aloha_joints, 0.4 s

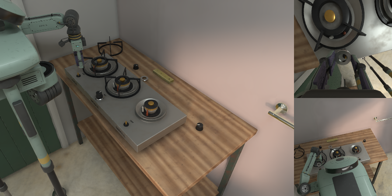R joints -107 110 60 131 -124 -97 -13, 475 170 139, 1 1 -100, -31 -95 -1, 46. Torso joints 609. Base. Camera 68 -924 840, 47 59 -65, 79 -62 1
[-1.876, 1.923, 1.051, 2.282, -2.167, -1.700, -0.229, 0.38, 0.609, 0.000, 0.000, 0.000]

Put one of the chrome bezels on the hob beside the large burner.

[-1.915, 1.894, 1.083, 2.364, -2.140, -1.660, -0.296, 0.29, 0.609, 0.000, 0.000, 0.000]
